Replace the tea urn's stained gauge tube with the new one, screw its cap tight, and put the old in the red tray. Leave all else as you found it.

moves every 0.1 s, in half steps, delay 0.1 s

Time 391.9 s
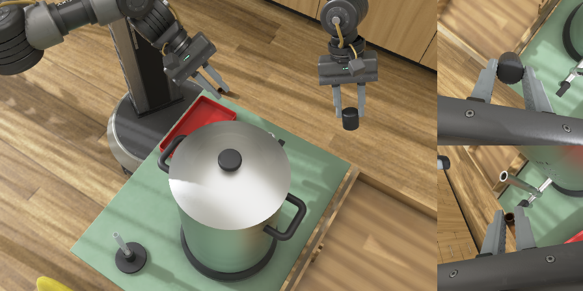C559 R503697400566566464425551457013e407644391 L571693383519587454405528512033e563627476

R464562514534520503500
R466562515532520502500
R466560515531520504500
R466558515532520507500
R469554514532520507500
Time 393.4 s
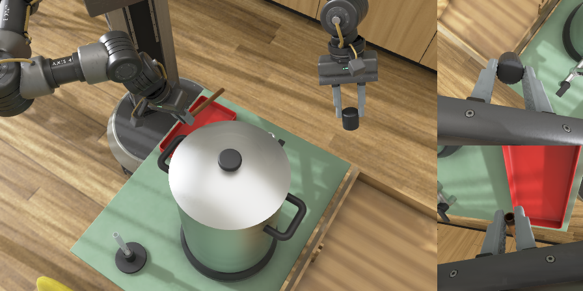C559 R480740409541591506419533549013e394673387 L571693383519587454405528512033e563628476

R481542507531520510500
R480544506531522508500
R480544504531522508500
R480544504531520510500
R483540503529518509500
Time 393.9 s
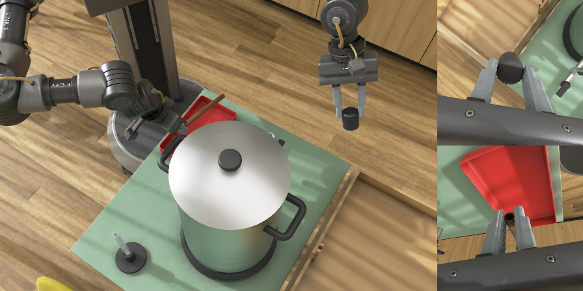C559 R475752411536590525429509570013e390682387 L571693383519587454405528512033e563628476

R488530503522514506500
R493514501512508503500
hold
hold
hold
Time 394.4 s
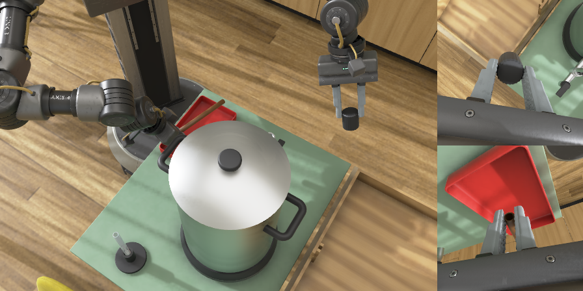C559 R473756411535588531434500575013e388686388 L571693383519587454405528512033e563628476

R502524501
R500546500
R499562502e507530508
R500560500
R500558500
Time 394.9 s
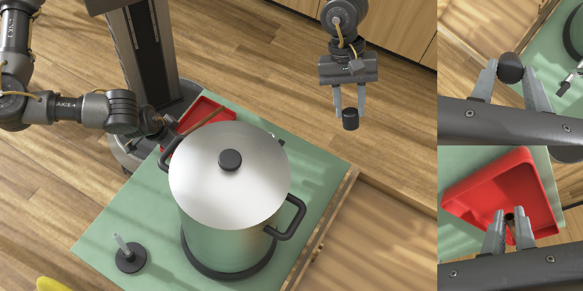C559 R473765411535588532433499575013e389690389 L571693383519587454405528512033e563627476

R500548500
R500528500
hold
hold
hold
R498498499500500500521
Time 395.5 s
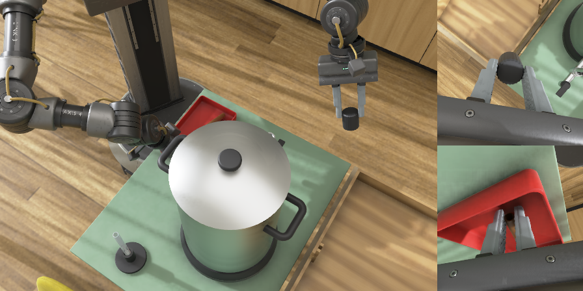C559 R473773411535588531434500575013e390695390 L571693383519587454405528512033e563627476

hold
R500500500
hold
hold
hold
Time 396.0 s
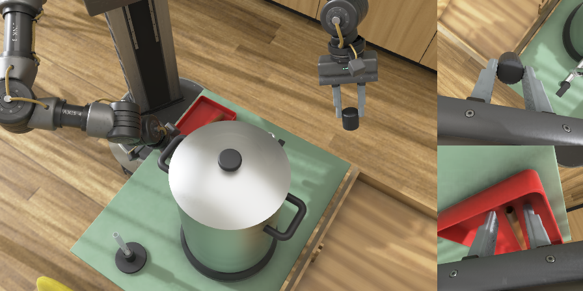C559 R473773411535588531434500575034e390695390 L571693383519587454405528512033e563627476

R499486502
R499460502
R499436497
R496426494497498501500
R491430482492492503500
R483446472482484505500
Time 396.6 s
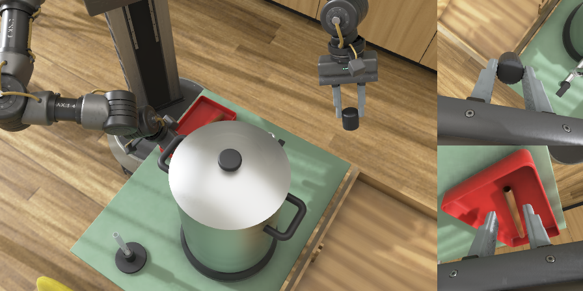C559 R473760410534589530433501574034e389686388 L571693383519587454405528512033e563627476

R478460463475478506500
R475466455472476507500
R471470449472476509500e510442494
R470472446472476509500e504430495
R470474446472476509500e503432495
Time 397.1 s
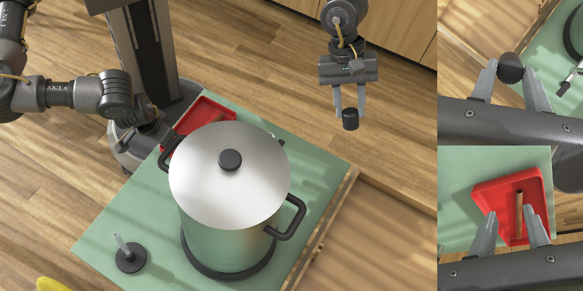C559 R467751400526595517421511560034e390675387 L571693383519587454405528512033e563627476

R470476443472476509500 L500500500
R468478442472476509500
R466480442470476508500
R466480442471476506500
R466480442472476509500
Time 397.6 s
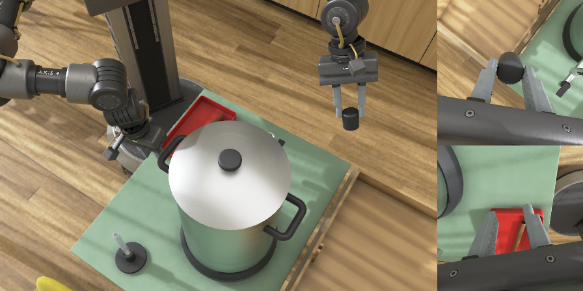C559 R459745386517598497409517538034e388663386 L571693383519587454405528512033e563627476

R467480440472476509500e483464503
R467480440470478508500e482454505
R468476438470478508500e478462505
R469474439470476508500e478474505
R472474438470476508500
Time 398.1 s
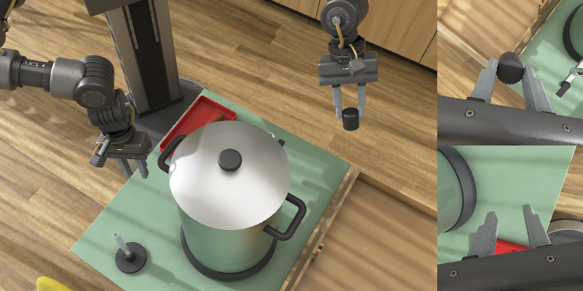C559 R449739368513595472402517510034e382653387 L571694383519587454405528512033e563627476

R475470437470478508500
R481466438471478506500
R486464438470478508500
R488462437470478508500
R492462434470478508500
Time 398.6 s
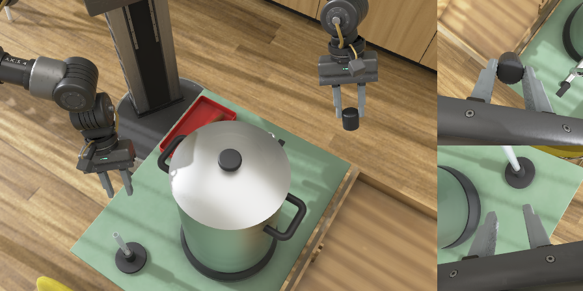C559 R444731352515586451401509486034e376650389 L571693383519587454405528512033e563627476

R495464436471480506500
R499466442473482505500
R499476460480488504500
R501488480490494502500
R500496496
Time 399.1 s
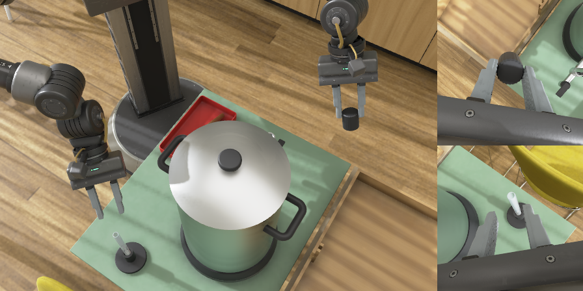C559 R443724339519575437404500471034e372649389 L571693383519587454405528512033e563627476

hold
hold
R503514490
R506530478
R509540471
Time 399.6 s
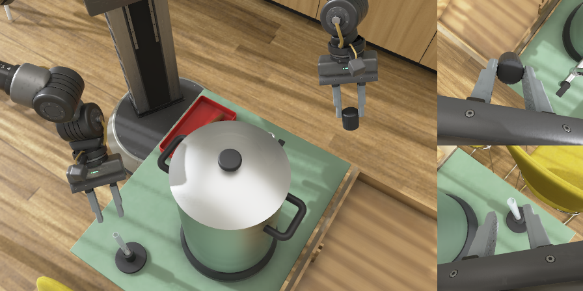C559 R444726336520574436405500470034e373652389 L571693383519587454405528512033e563627476

R510540469
R507534472
R504528478
R503516488
hold
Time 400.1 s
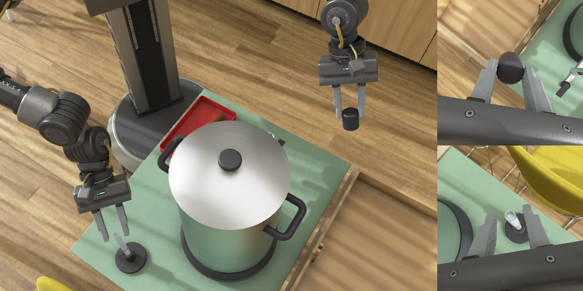C559 R445734330520575436405500470034e376657387 L571693383519587454405528512033e563627476

hold
R500500500
hold
R500500500500500500475
hold
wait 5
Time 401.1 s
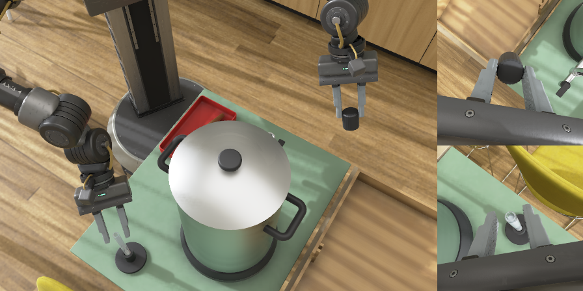C559 R446734329520574436405500470030e376658387 L571693383519587454405528512033e563627476

hold
hold
hold
R500486500500500500496
R500462500
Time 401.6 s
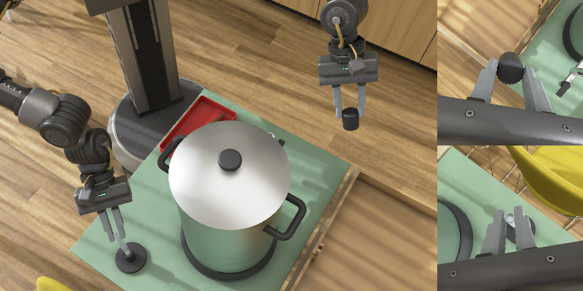C559 R446733329520574436405500470013e376657387 L571694383519587454405528512033e563627476

R499440502
R498430504
R500430509500498500500
R501436521501496498500
R504446542500490496500
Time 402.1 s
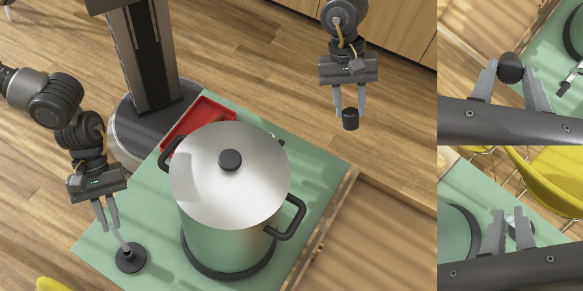C559 R446719331521574436405500469013e374650389 L571693383519587454405528512033e563627476

R506456565501484494500
R509464584499478493500e456476514
R513464597500476491500
R520462603500474491500
R527462606500474491500
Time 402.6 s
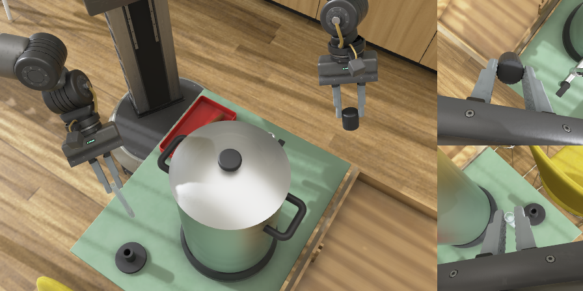C559 R449706353538572441413506452013e363643393 L571693383519587454405528512033e563627476

R533464602499476493500
R541462600501480494500
R550460595501482494500e534454507
R560458588500482496500
R569458582499484497500
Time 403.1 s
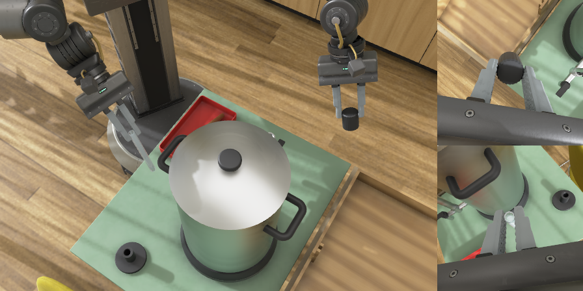C559 R460696378552568449423511437013e368633395 L571694383519587454405528512033e563627476

R576458572501488498500
R582456559500492500500
R589456550500492500500e594448521
R595456539e594452525
R596456526499498502500e593460529
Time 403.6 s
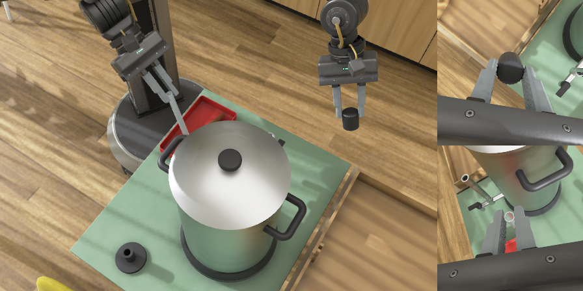C559 R482685392556568453429511431013e391620399 L571693383519587454405528512033e563627476

R598456514498500504500e594468532
R598458503500502504500e591476532
R598458494500504504500e589480536
R596458484499506506500
R594460474499508506500
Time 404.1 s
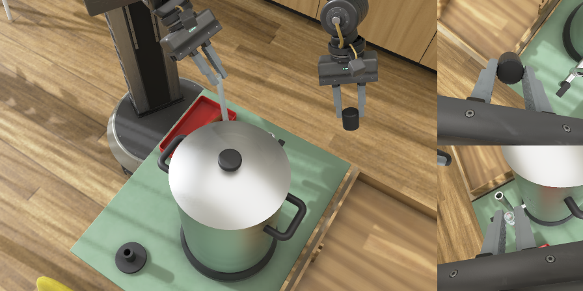C559 R505675393552571452427508432013e410614406 L571694383519587454405528512033e563627476

R593464467498510508500
R587468462498512508500
R576472461497512507500
R558482468497510505500
R538494476498508504500
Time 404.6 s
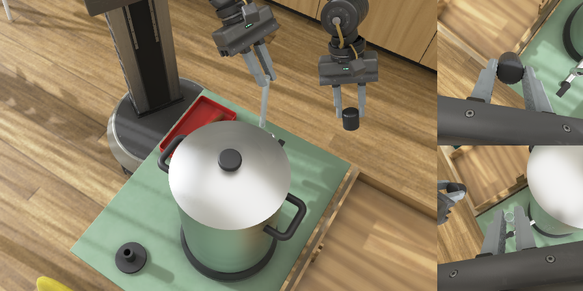C559 R527667384542574447421502439013e435614419 L571694383519587454405527512033e563627476

R519512483
R506528492497502501500
R500528496
R500516500
hold
